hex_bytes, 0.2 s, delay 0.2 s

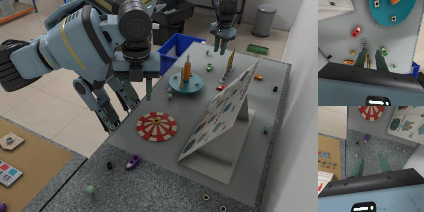R -53 420 516, -1 100 1, 100 1 0, 42. L 286 573 1038, 0 100 0, -59 0 80, 28. Base. Camera 1549, 0 66 75, 100 0 0

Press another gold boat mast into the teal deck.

8008008008008008009EC6B07808767F280D637BF6800800800
